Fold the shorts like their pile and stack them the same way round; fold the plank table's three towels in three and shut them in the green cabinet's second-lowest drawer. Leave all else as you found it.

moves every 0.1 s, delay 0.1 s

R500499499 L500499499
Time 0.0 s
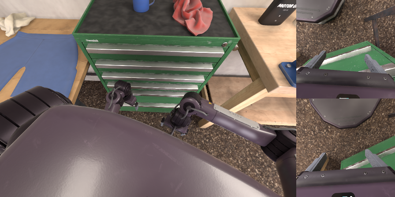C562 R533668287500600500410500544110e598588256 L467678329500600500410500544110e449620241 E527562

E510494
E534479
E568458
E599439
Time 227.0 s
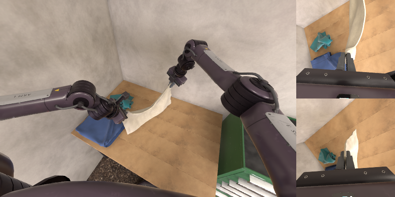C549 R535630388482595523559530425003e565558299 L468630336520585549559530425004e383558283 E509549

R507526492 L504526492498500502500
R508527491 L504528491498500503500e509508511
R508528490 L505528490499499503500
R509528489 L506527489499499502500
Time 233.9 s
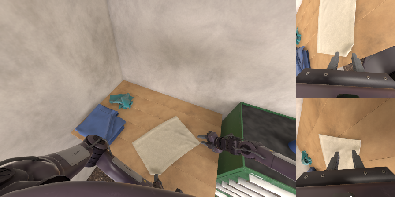C548 R585688324465581546546558433035e624580237 L512686270501578563544556430035e444615284 E509549

R496488500495506499500 L497488503496506501500
R496487500495506500500 L497488504496506501500
R495487501495506500500 L496488506495505501500
R493489501495506500500 L495489507495505500500
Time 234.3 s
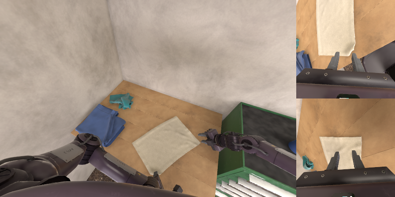C548 R584682324470585543539552424035e625578237 L511681271505582557536552422035e436614285 E509549

R492488501495506499500 L494489508496506500500
R492488502495506499500 L494489510496506501500
R492489503495506500500 L493490511495505501500
R490489503495506500500 L493490512495505501500
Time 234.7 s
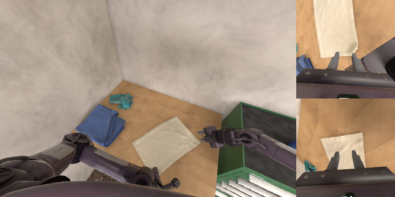C548 R581678325474589539532546417035e625577239 L509676275508586550529546416035e427613284 E509549

R491491503497505500500 L494492509496504500500
R495495501 L496496504498502500500
hold
hold
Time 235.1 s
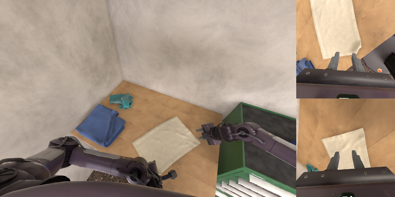C549 R578674326477590536526542413035e625578241 L507673279510589544524541412035e420613280 E509549

hold
hold
hold
R497499499
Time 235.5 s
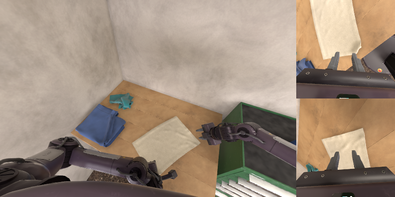C548 R578674326477590536526542413035e625578241 L507673279510589544524541412035e419613280 E509549

R496499499
hold
hold
R495495502497503499500 L496496506498502500500
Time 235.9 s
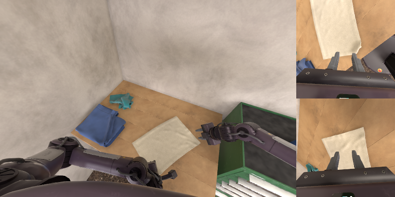C548 R578674326477590536526542413035e625578241 L507673279510589544524541412035e419613280 E509549

R489491505495505499500 L493492514496505500500
R485489507495506500500 L490491518495506501500
R485490507495506500500 L489491520495506501500
R484490507495506499500 L490491521496506500500
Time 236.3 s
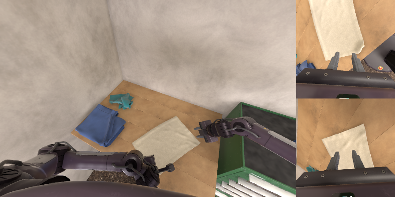C549 R574672328479592532521537409035e623579245 L505670285512591539518536409035e413614272 E509549

R484490507495506499500 L490491524496505500500
R483491508495506500500 L490491527496505501500
R482492510495506500500 L488492528496505501500
R480492511495506499500 L487492531496505501500e557519445
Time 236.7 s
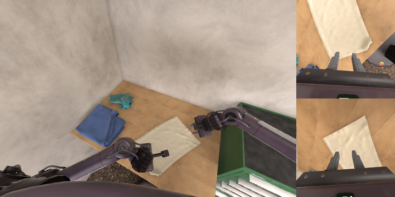C548 R567668332483595527513529405035e619582253 L501666295515594531509530405035e415621251 E509549

R479492511495506499500 L486493533496505501500e575514453
R480493511495506500500 L487495528496504501500e580506475
R481494511496505500500 L492497518498502501500e555500496
R485495508497504500500 L498498509e522500505
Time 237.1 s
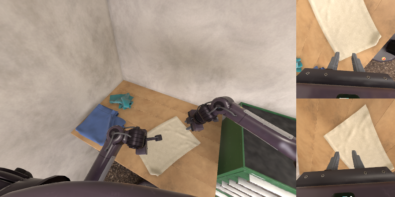C548 R559665337485597521504522402035e612584264 L495664308516596523501523403035e445627232 E509549

R492498502 Le505501505
R497498499
hold
hold
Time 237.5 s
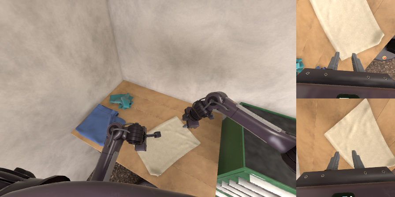C549 R555663339486597519500519402035e609585267 L495664310516596522501522403035e451627232 E509549

hold
R499500500
R500500500 L499499501
L499499500
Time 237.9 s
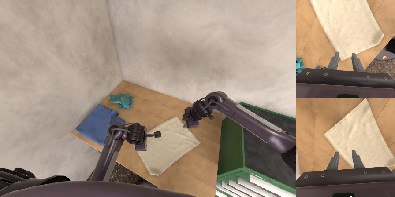C549 R555664339486597519500519402035e609585268 L495664310515596523501523403035e450627232 E509549

hold
hold
hold
B500501497
B500504489
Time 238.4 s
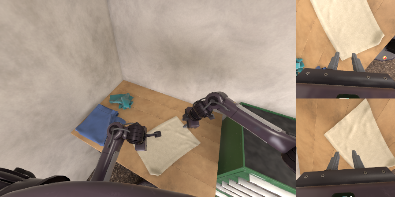C549 R555664339486597519500519402035e609585268 L495664311516596523501523403035e451627232 E509549

B501509477
B501514466
B501518455
B501521446
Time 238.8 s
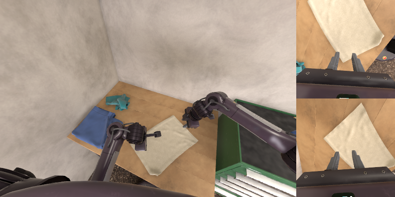C549 R555664339486597519500519402035e608585268 L494664311515596523501523403035e450627232 E509549

B502524438
B503527432
B503529427
B503530425
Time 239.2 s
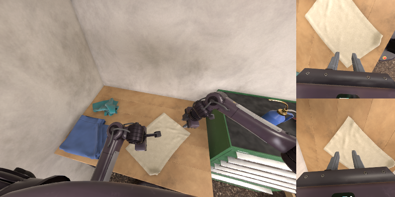C548 R555664340486597519500519402035e609585268 L495664311515596523501523403035e450627233 E509549

B503530424
B503529425
B503528428
B502526433
